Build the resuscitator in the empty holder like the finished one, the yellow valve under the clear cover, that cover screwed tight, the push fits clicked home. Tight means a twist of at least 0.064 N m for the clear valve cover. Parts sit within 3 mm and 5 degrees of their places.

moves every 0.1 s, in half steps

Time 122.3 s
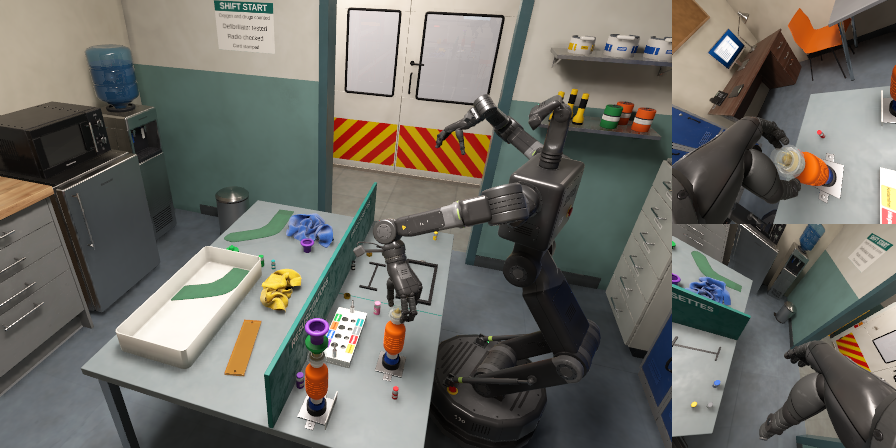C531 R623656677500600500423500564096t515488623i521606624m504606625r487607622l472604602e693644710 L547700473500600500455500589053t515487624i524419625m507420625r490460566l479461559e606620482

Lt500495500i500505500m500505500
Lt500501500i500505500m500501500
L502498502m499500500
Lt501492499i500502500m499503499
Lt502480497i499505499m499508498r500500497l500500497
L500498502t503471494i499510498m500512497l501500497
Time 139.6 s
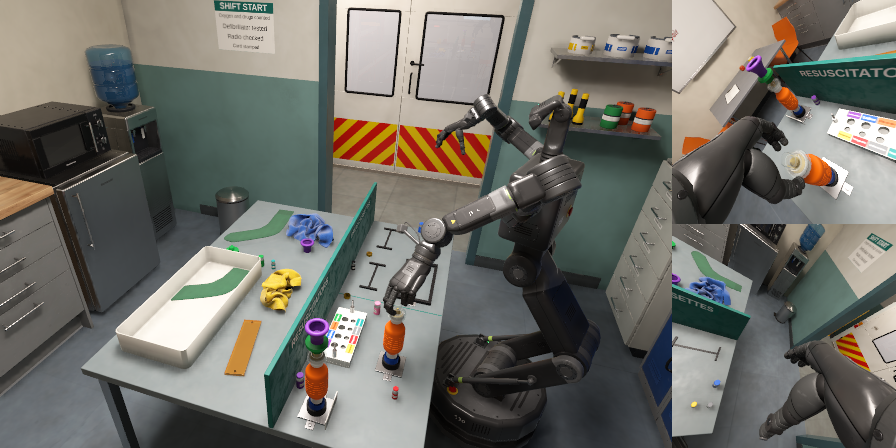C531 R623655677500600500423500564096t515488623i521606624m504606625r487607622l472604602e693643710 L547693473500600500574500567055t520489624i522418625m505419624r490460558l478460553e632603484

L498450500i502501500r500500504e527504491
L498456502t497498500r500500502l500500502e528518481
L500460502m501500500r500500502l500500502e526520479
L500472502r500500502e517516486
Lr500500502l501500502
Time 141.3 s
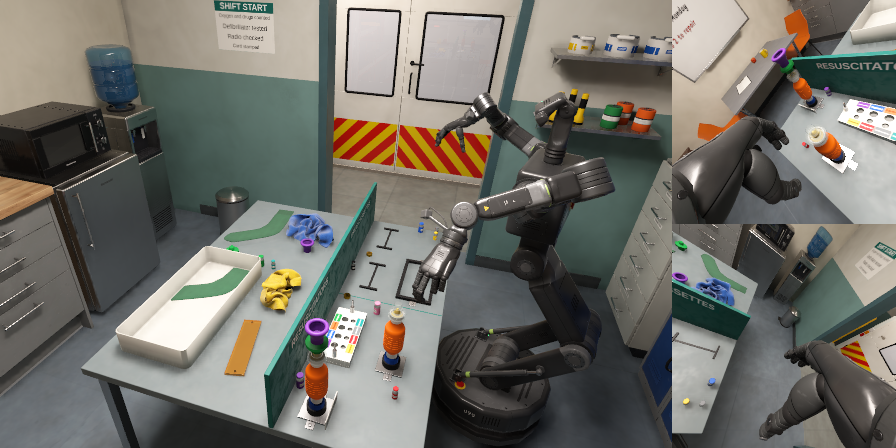C531 R624656684500600500417500556096t515488623i521606624m504606625r487607622l472604602e692644723 L568682473500600500567500574054t515488624i524419625m507419625r490460566l479461559e659605490

B503446546
B504441550
B504437553
B504434556
B504432558
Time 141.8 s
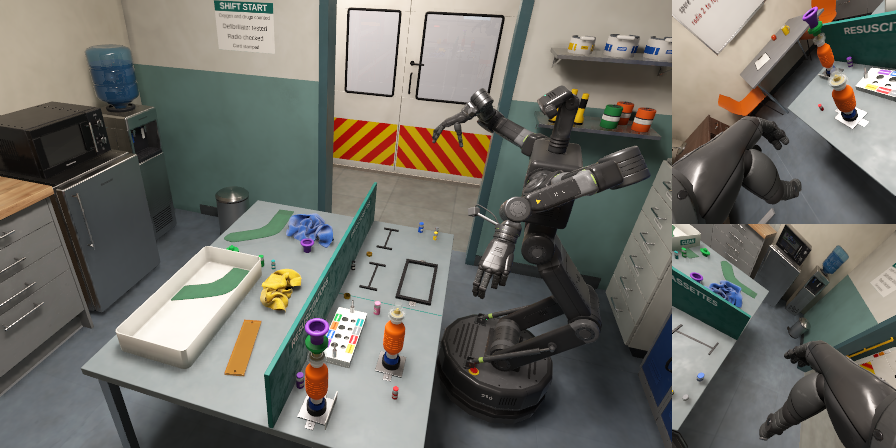C531 R625656698500600500408500540096t515488623i521606624m504606625r487607622l472604602e683644749 L609682481500600500552500585054t515488624i524419625m507419625r490460566l479461559e695605514

B504429560
B505429560
B505430560
B505431559
B504434556
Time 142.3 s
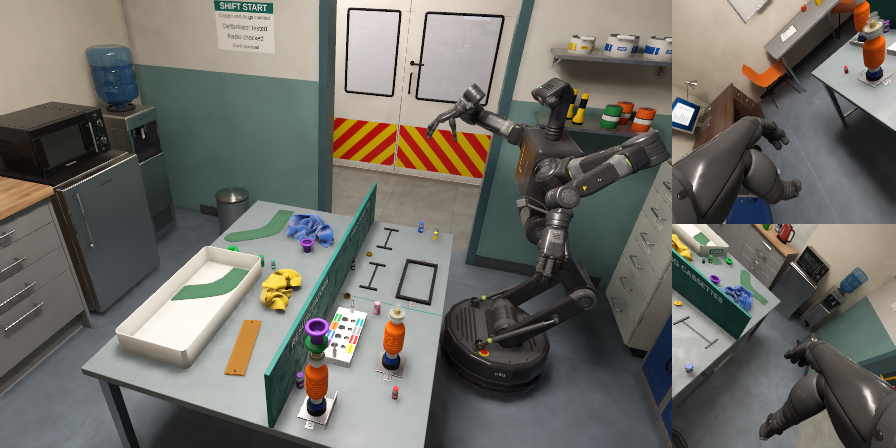C531 R621656714500600500402500518096t515488623i521606624m504606625r487607622l472604602e667644777 L655683499500600500532500595054t515488624i524419625m507419625r490460566l479461559e731606550

B503438553
B503441550
B503447545
B502452540
B502459535
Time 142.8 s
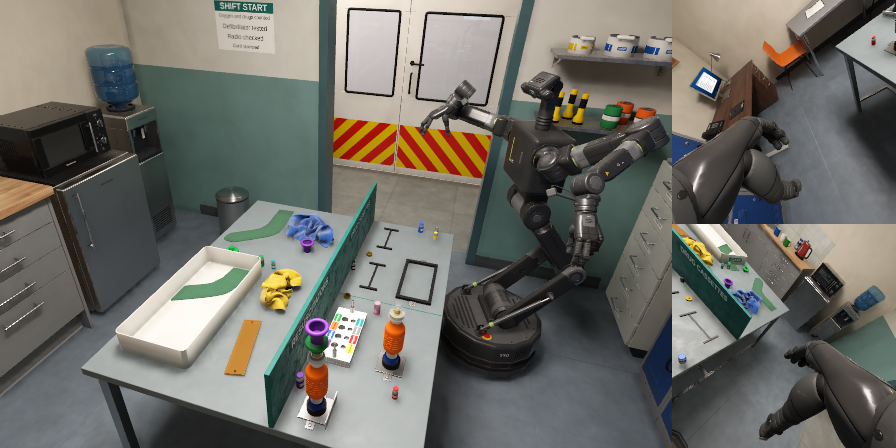C531 R617656727500600500400500501096t515488623i521606624m504606625r487607622l472604602e650643796 L688682521500600500515500599054t515488624i524419625m507419625r490460566l479461559e753606584

B501465529
B501473523
B500481517
B500490509
B501496503
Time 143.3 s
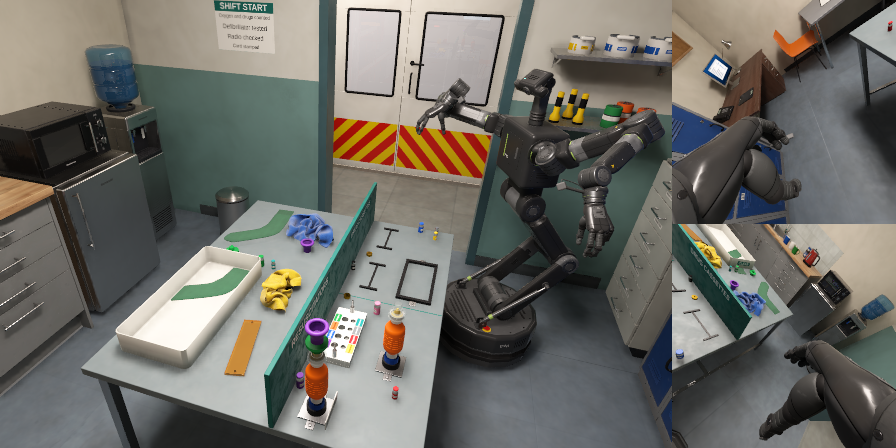C531 R614656732500600500400500493096t515488623i521606624m504606625r487607622l472604602e642643804 L701682532500600500507500600054t515488624i524419625m507419625r490460566l479461559e761606600

B504498500
B507497500
B512494500
B517491500
B521489500
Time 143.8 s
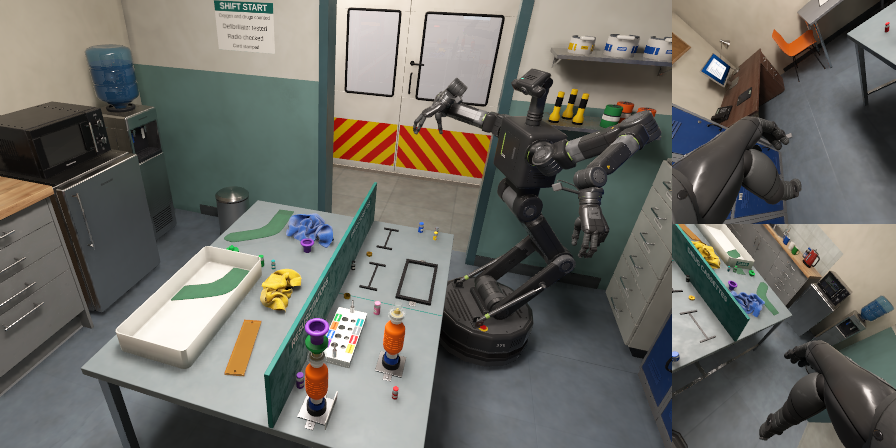C531 R609655733500600500400500493096t515488623i521606624m504606625r487607622l472604602e637644806 L696683533500600500507500600054t515488624i524419625m507419625r490460566l479461559e756605602

B525487500
B529485500
B533483500
B537481500
B541479500
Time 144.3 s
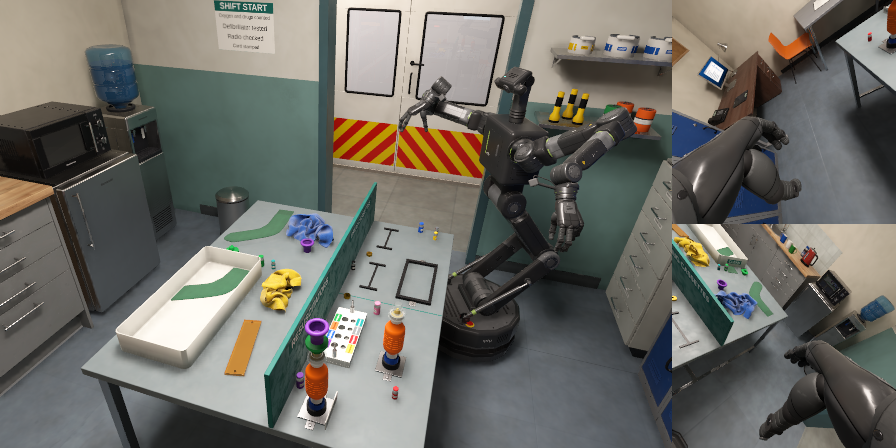C531 R592655740500600500400500493096t515488623i521606624m504606625r487607622l472604602e620644813 L679683540500600500507500600054t515488624i524419625m507419625r490460566l479461559e739605610

B544477500
B548475500
B551474500
B553473500
B555472500
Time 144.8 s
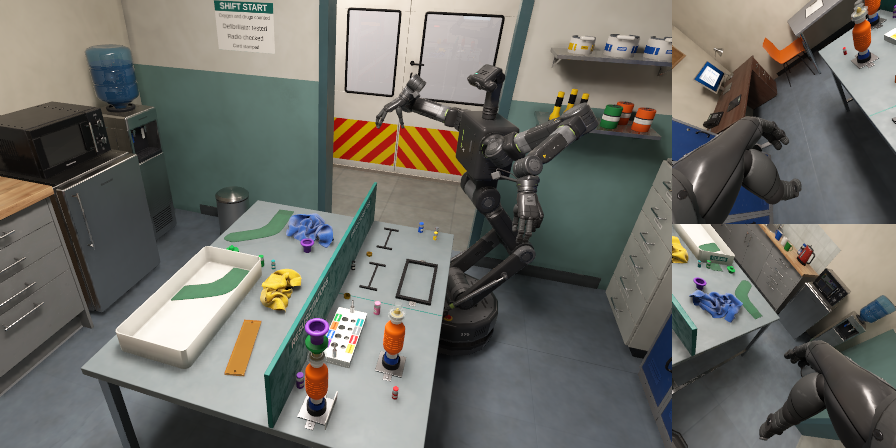C531 R565656752500600500400500493096t515488623i521606624m504606625r487607622l472604602e593644824 L652683552500600500507500600054t515488624i524419625m507419625r490460566l479461559e712605621

B559470500
B561469500
B562468500
B564467500
B566466500
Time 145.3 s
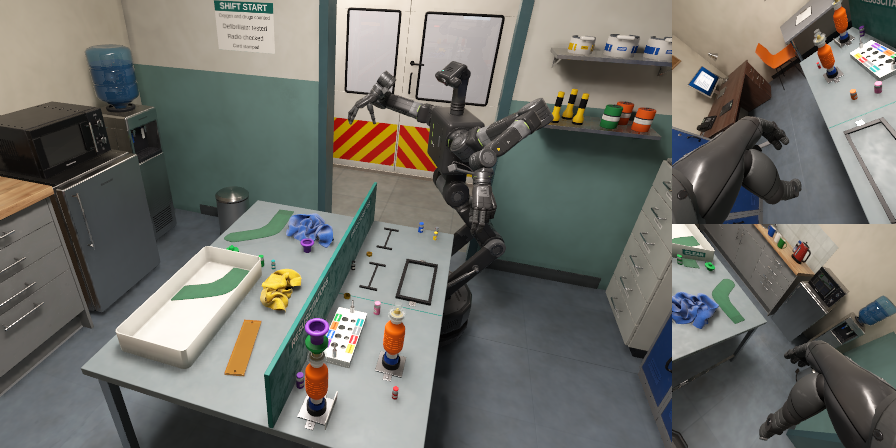C531 R531656766500600500400500493096t515488623i521606624m504606625r487607622l472604602e559644839 L618683566500600500507500600054t515488624i524419625m507419625r490460566l479461559e679605636

B566465500
B567465500
B568465500
B567466499
B568465499
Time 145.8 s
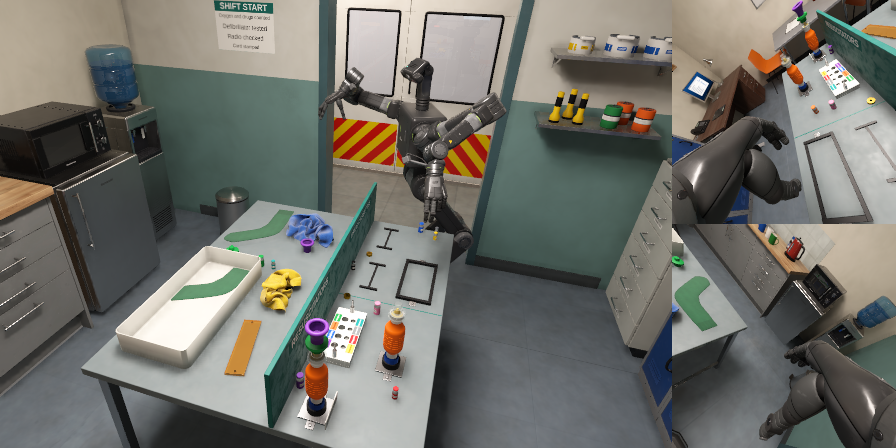C531 R494655782500600500400500493096t515488623i521606624m504606625r487607622l472604602e522643855 L581683582500600500507500600054t515488624i524419625m507419625r490460566l479461559e641606652

B567466500
B567466501
B566466500
B564467500
B563468500
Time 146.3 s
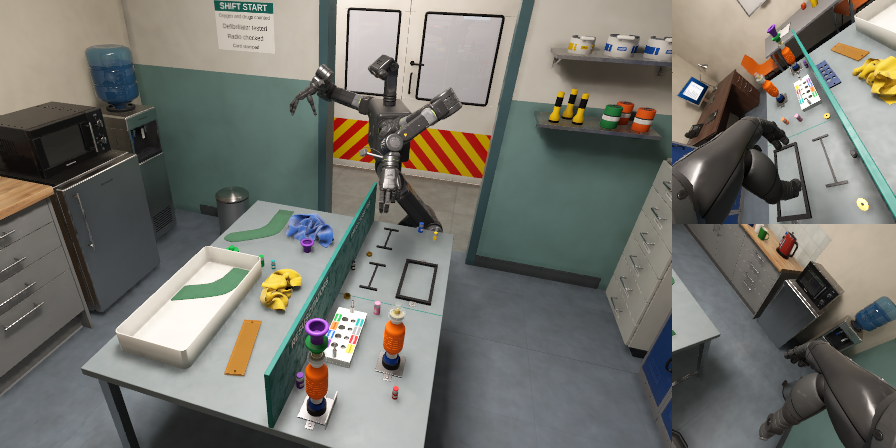C531 R457656798500600500400500493096t515488623i521606624m504606625r487607622l472604602e486643870 L544683598500600500507500600054t515488624i524419625m507419625r490460566l479461559e605606667

B560469500
B558470500
B555471500
B553473500
B550474500
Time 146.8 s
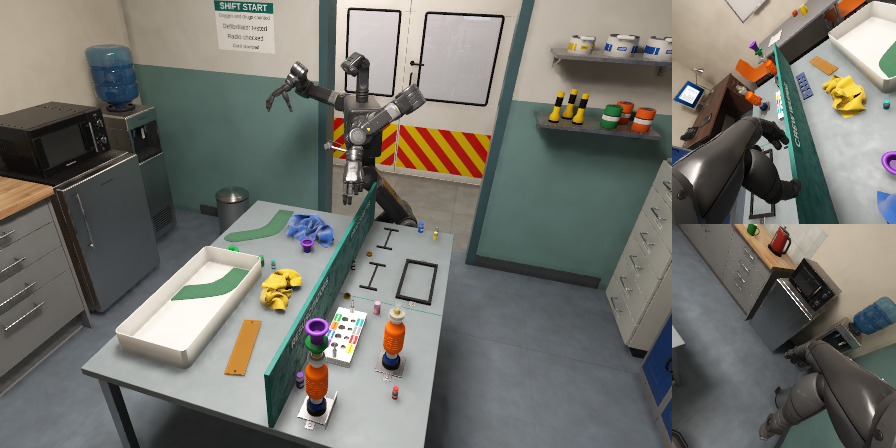C531 R425656812500600500400500493096t515488623i521606624m504606625r487607622l472604602e454643884 L512683612500600500507500600054t515488624i524419625m507419625r490460566l479461559e573606681

B547476500
B544477500
B541479500
B537481500
B533484500
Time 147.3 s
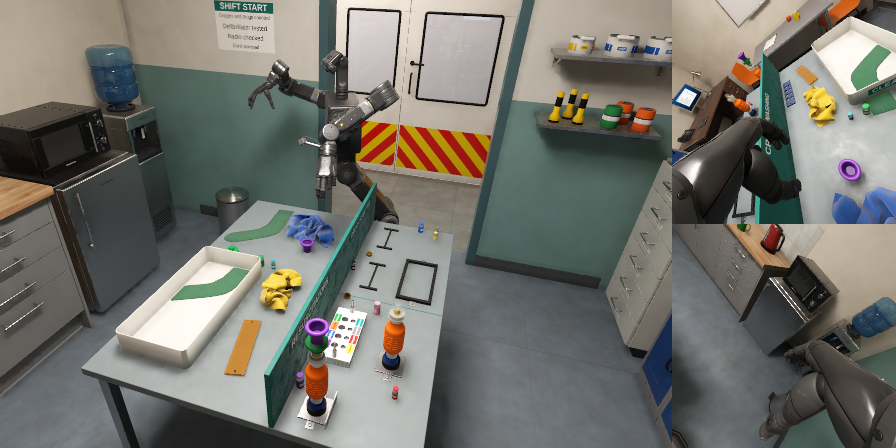C531 R401656822500600500400500493096t515488623i521606624m504606625r487607622l472604602e430643894 L488683622501600500507500600054t515488624i524419625m507419625r490460566l479461559e549606691

B529485500
B525487500
B520490500
B516492500
B512494500
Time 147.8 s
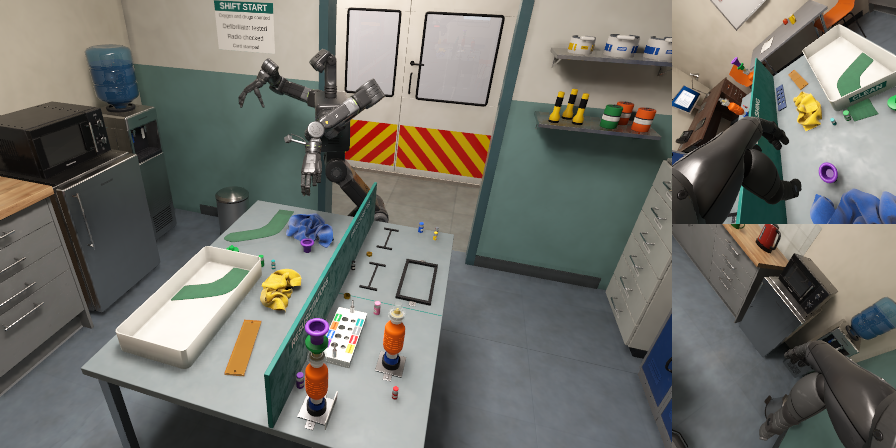C531 R388656827500600500400500493096t515488623i521606624m504606625r487607622l472604602e417643900 L475683627501600500507500600054t515488624i524419625m507419625r490460566l479461559e536606696

B507496500
hold
hold
hold
L482510498500504500500t500494500i500506500m500505500e500520482
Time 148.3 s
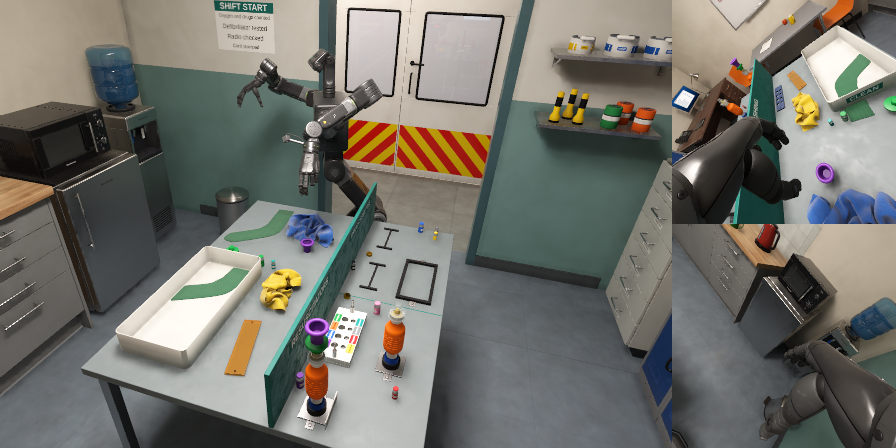C531 R387655828500600500400500493096t515488623i521606624m504606625r487607622l472604602e415643901 L474683628500600500507500600054t515488624i524419625m507419625r490460566l479461559e534606697

L457522494500508500500t500488500i500511500m500511500e496540462
L431538489500514500500t500493500i500503500m500503500e478546444
L416546482500516500500t501478496i499510499m499510498r500500498l500500498
L401556480498520500500t499500500i500503500m500502500r499500500l500500501
L393562479498522500500t499499501m500504501r500500501l500500501
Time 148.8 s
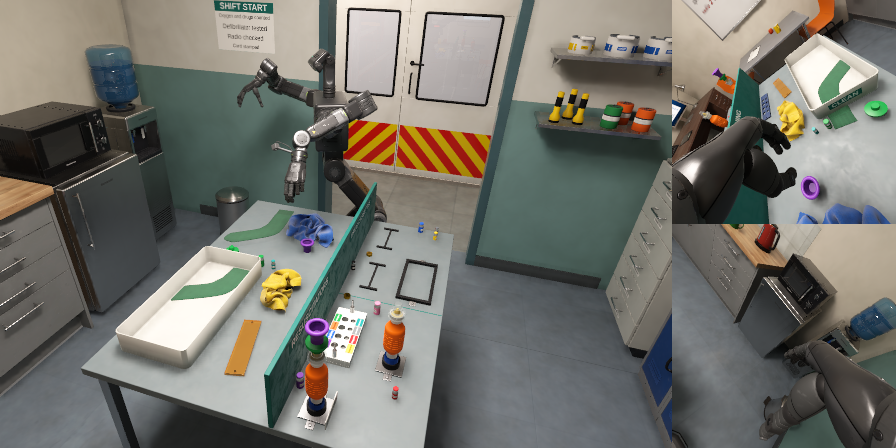C531 R387655828500600500400500493096t515488623i521606624m504606625r487607622l472604602e415643901 L458692624500600500518500598025t516470622i523430625m506430624r490460565l479461558e527615685

L389564479498522500500t501491498i500506499m500506499r499500500l501500500
L389564479500522500500t500502501i500500501m500501501r500500501l500501500
L391564479500522502500i500499500
L391564477498522502500i500497501m500497501
L391564477498522502500
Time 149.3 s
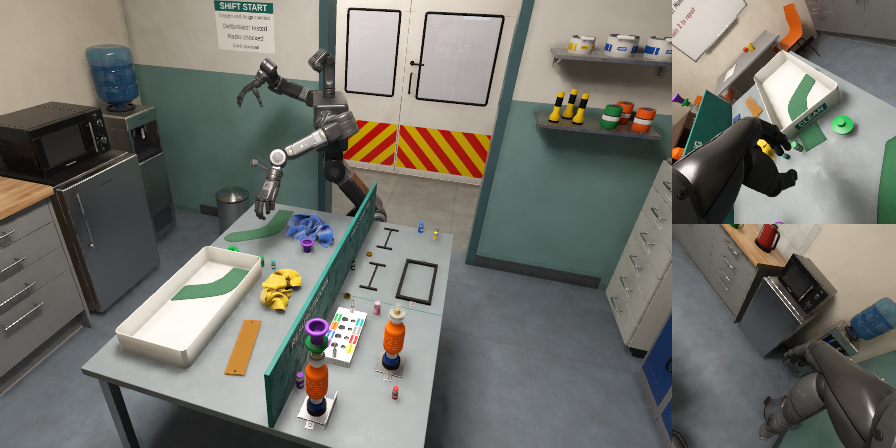C531 R387656828500600500400500493096t515488623i521606624m504606625r487607622l472604602e415643901 L431709618500600501537499593030t515475624i524430625m506431626r490460566l478462560e509634670

L391564477498524500500l500499500
L391564477498524500500
L393564477498522500500
L407558479498518502500
L426552485498514502500l501500500
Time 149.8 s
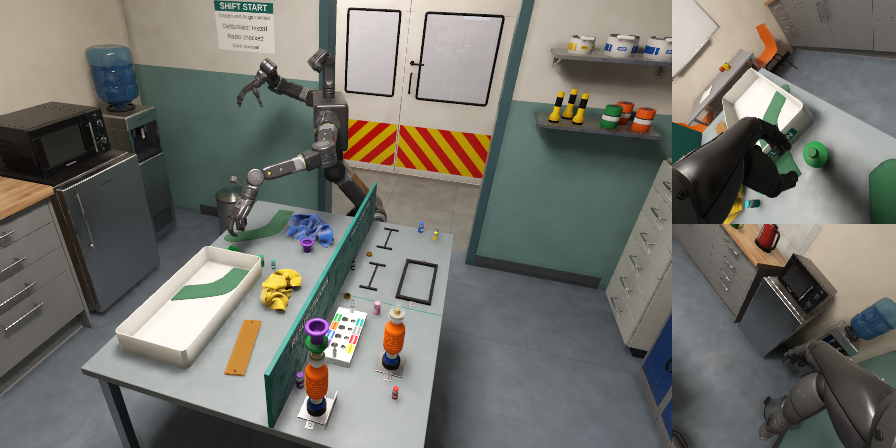C531 R387656828500600500400500493096t515488623i521606624m504606625r487607622l472604602e415643901 L405725612500600501553499585031t515476625i524430626m506430625r490460567l478461560e489662665

L457544492498510500500
L482534498
L498520500
L502506500
hold
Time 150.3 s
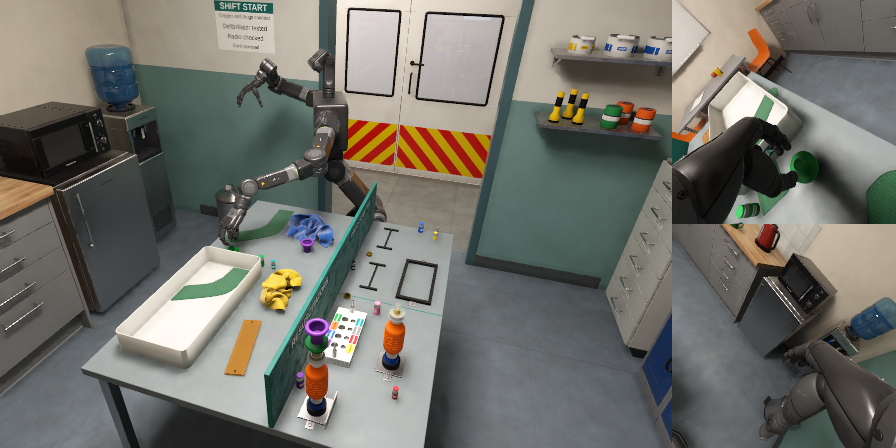C531 R386656828500600500400500493096t515488623i521606624m504606625r487607622l472604602e415643901 L399733611500600500557499582031t515476625i524430626m506430625r490460567l479461560e482670667

hold
hold
L498508504
L496520504
L497532506
L500532502
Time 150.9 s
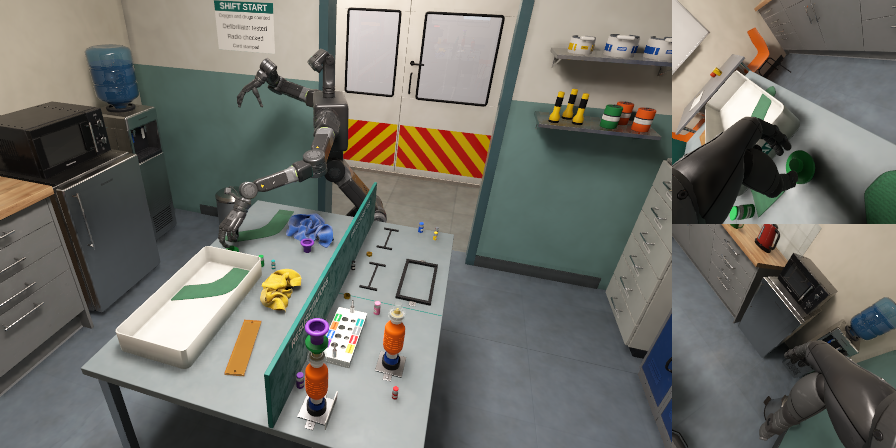C531 R386656828500600500400500493096t515488623i521606624m504606625r487607622l472604602e415643901 L398737611500600500557500582031t515476625i524430626m506430625r490460567l479461560e481672668

L500528502
L500518502
L500508502
hold
hold
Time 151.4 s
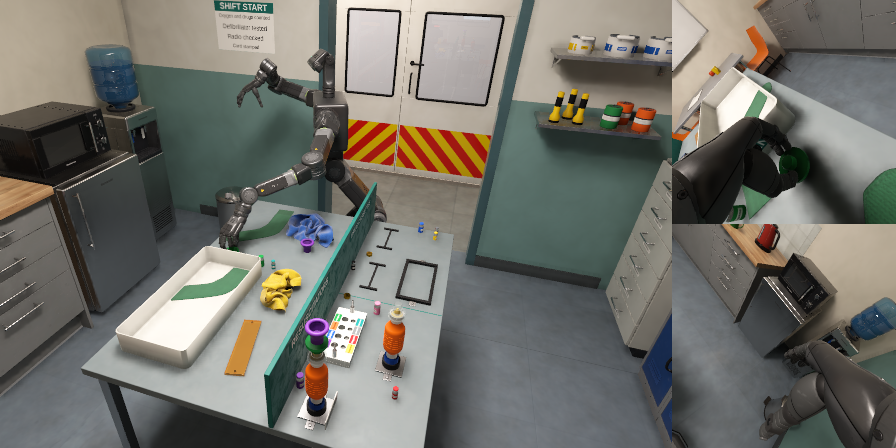C531 R386656828500600500400500493096t515488623i521606624m504606625r487607622l472604602e415643901 L398742611500600500557500582031t515476625i524430626m506430625r490460567l479461560e480675668

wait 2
Lt500496500i500504500m500503500
Lt500494500i500506500m500505500
Li500506500m500505500
Lt500495500i500506500m500505500
Lt500495500i500506500m500505500
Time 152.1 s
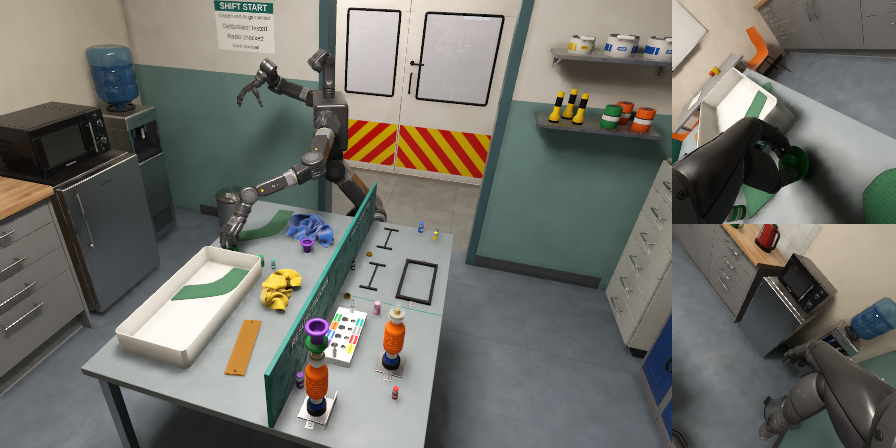C531 R386656828500600500400500493096t515488623i521606624m504606625r487607622l472604602e415643901 L398742612500600500557500582018t515470625i524437626m506436625r490460567l479461560e480675668

Lt500495500i500506500m500505500
Lt500500499i500501500m500505500
Lt501494498i499504499m500502499r500500499
Lt501487496i499506498m500504498r500500497l500500498
Lt502480494i499509497m500506497
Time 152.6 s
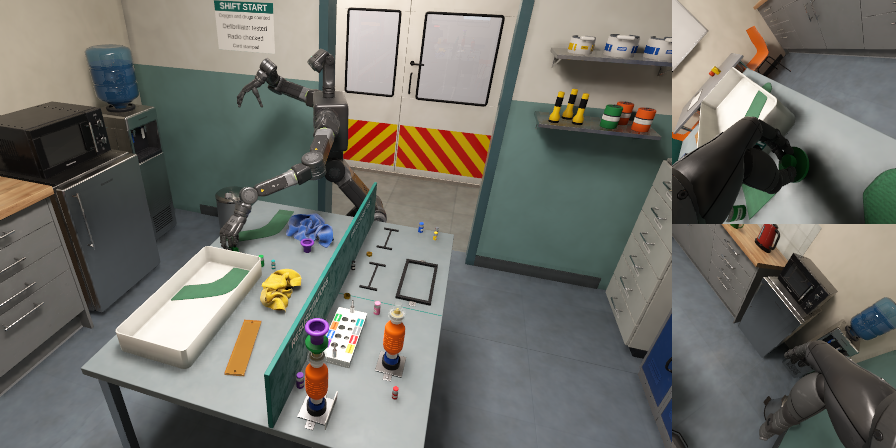C531 R386656828500600500400500493096t515488623i521606624m504606625r487607622l472604602e415643901 L398742611500600500557500582015t515469624i524439626m506439625r490460565l479461559e480675668

L502494502t502480494m500507497r500500497l501500497
L502472504i498510496m500508496r500500497
L502446502r500500497l501499498
L500418502t502482494r500500497l500500498
L500400502r500500497l500500498
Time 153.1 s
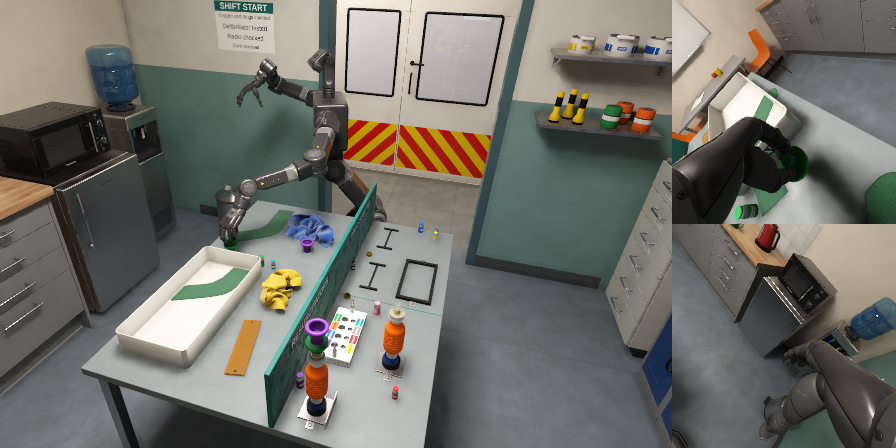C531 R386656828500600500400500493096t515488623i521606624m504606625r487607622l472604602e415643901 L398731612500600500557500582014t515468624i524440626m507439625r490460561l479460555e482671667

L502388502
L502382502r500499497l500499498
L502380502
L500380502
L502380502r500499498l500499498
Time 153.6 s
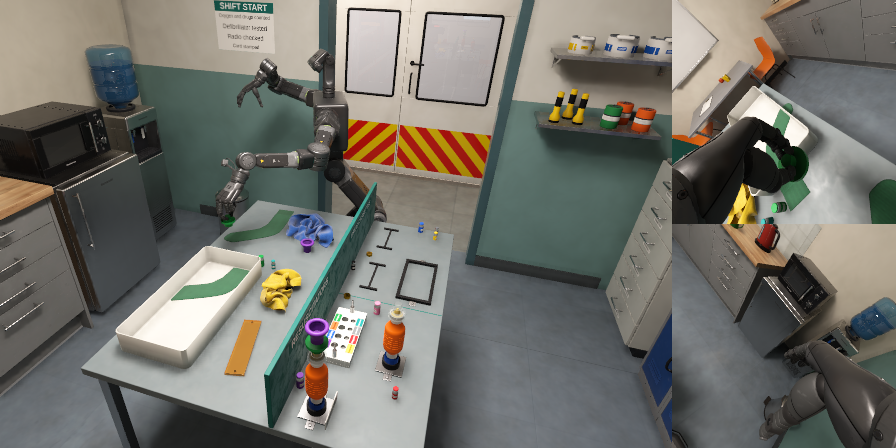C531 R387656828500600500400500493096t515488623i521606624m504606625r487607622l472604602e415643901 L398703611500600500557500582014t515468624i524440626m507439625r490459558l478459553e483664666

L500380504
L502380502
L500386502t503482494r500499499
L500404504
L500428504
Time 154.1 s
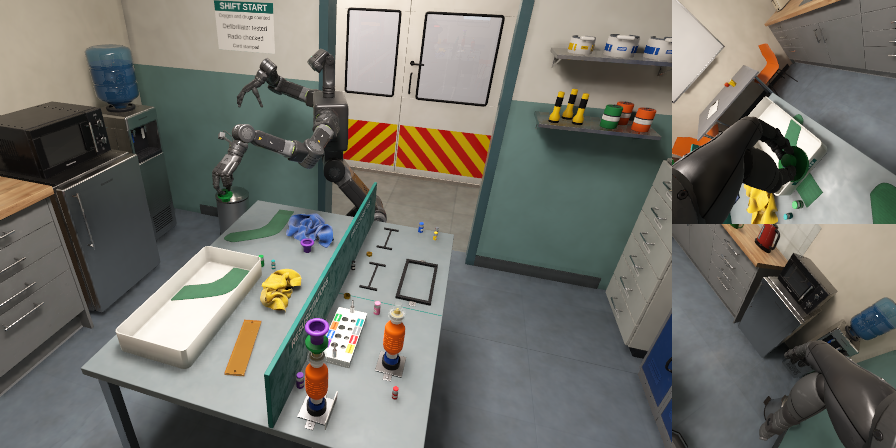C531 R386656828500600500400500493096t515488623i521606624m504606625r487607622l472604602e415643901 L398677612500600500557500582014t515468624i524440626m507439625r490458556l478459551e475661667

L502458502
hold
hold
hold
hold
